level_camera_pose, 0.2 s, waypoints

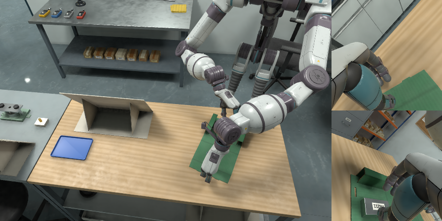R 312 968 761, -1 94 -34, 56 -28 -78, 38, tips 21 29 153, 30 88 154, 6 87 154. L 177 991 490, 10 97 20, 45 -23 86, 31, tips 21 -33 153, 30 -84 154, 6 -84 154. Base. Camera 1042, -2 76 65, 100 3 0
R578742440499594466556472422038t500500500i500500500m500500500 L544748373510597520545477586031t500500500i500500500m500500500 B500500500

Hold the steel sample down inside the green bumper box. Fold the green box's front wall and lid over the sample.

L544748373511597520545477586031t500501500
